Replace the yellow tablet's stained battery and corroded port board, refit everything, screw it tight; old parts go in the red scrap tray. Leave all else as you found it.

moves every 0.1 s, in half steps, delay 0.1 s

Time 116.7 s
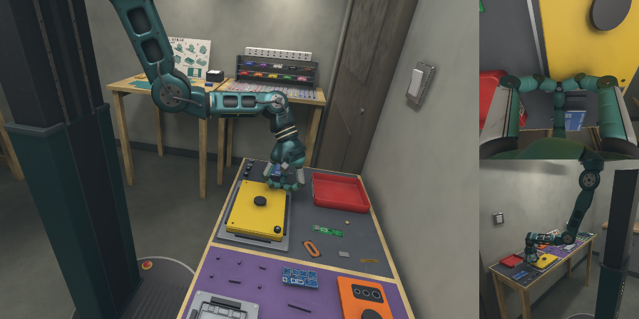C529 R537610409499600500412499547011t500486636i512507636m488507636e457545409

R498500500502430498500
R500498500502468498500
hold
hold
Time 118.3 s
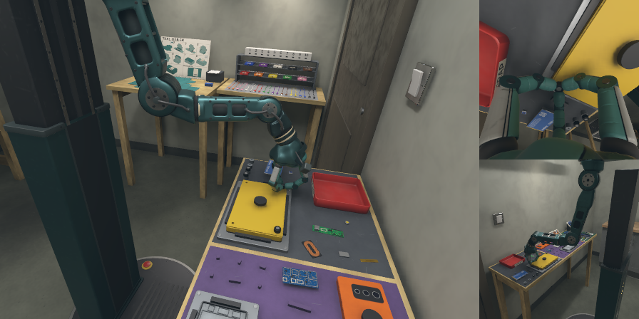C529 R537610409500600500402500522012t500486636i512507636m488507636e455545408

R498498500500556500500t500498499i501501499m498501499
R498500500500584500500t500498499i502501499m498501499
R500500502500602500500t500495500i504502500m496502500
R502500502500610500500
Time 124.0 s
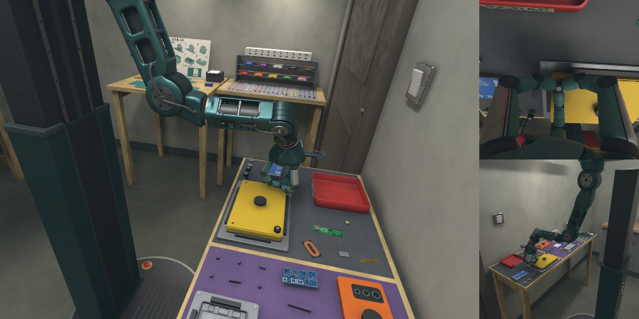C529 R537610409500600500466499406011t500486636i512507636m489506636e467542402

R502498500500384500500
R502498500500384500500i488492490
R502500500500384500500
R500500500500384500500
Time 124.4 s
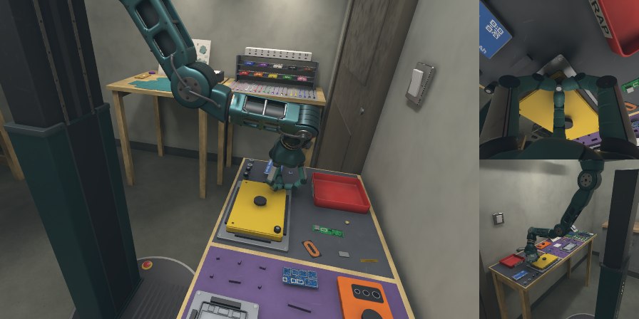C529 R537610409500600500538500407011t500486636i512507636m489506636e482533401

R500498502498382500500
R500498502498382502500
R500498500498384502500
R498498500500384500500
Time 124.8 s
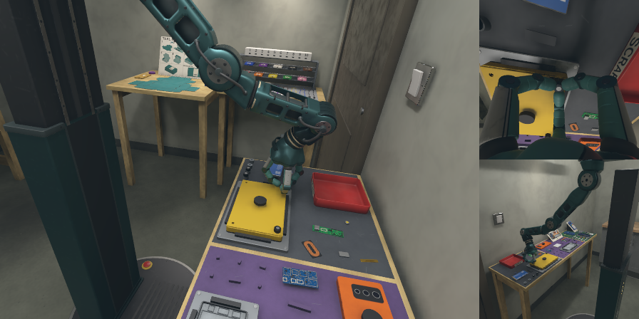C529 R537610409500600500594500466011t500486636i512507636m489506636e495524406

R498498500500384500500
R498500500500382500500
R498500500500382500500
R498500500500382498500
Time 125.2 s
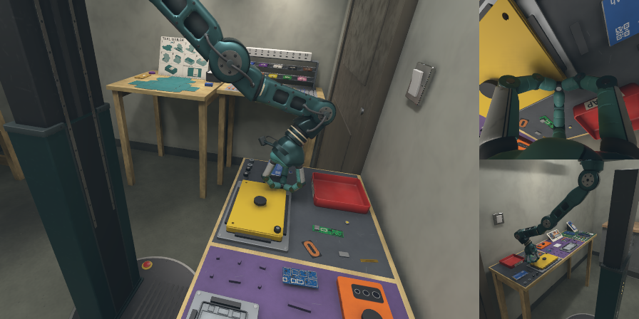C529 R537610409500600501583500556011t500486636i512507636m489506636e491527412

R498500500498384498500
R498500500498384498500
R498500500500384498500i488492491m511493491
R498500498502382498500
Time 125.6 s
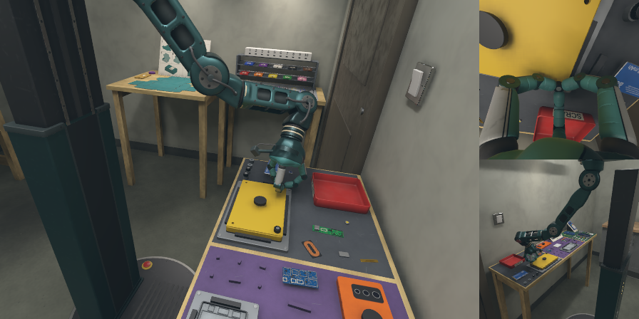C529 R537610409500600500524500597011t500486636i512507636m489507636e477537414

R498500498500382498500
R498500498500384498500
R500500498500382498500
R500500498502384498500
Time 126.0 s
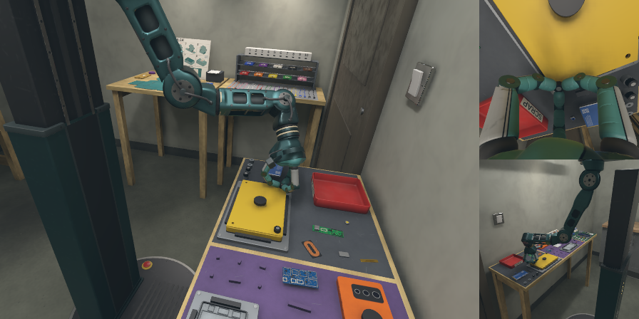C529 R537610409499600500436499577011t500486636i512507636m489507636e462543411

R500500498502392498500i488492491
R500500498502402498500i488492491
R502494500502434498500i488492491
R502488500502472498500i488492491
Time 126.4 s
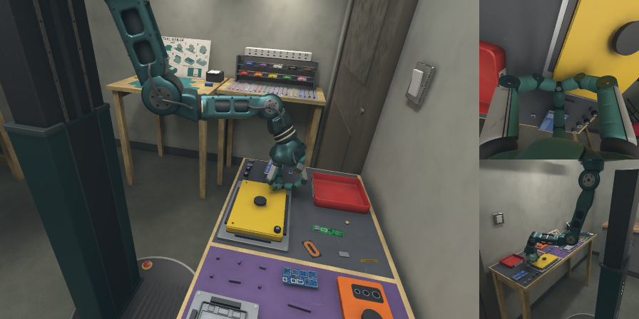C529 R537610409499600499403499524011t500486636i512507636m489507636e455545408

R502484500i488492491
R500482500t500506496i491493493m508495493
R498486500i492494494m507495494
R500492502502500500500i492494494
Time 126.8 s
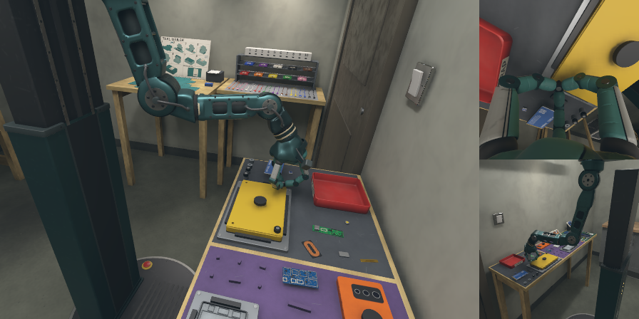C529 R537606409500600500402500518011t500486636i512507636m489507636e454546408

R500498502t500505497i492493494
Ri492493494
Ri492493494
R494488512i492493494
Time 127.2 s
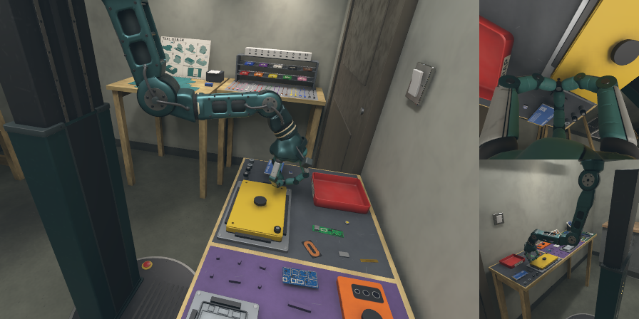C529 R537606409500600500402500518011t500486636i512507636m489507636e454546408

R485474526i492493494
R471478554i492493494
R458490577i492493494
R449498593i492493494m507495494
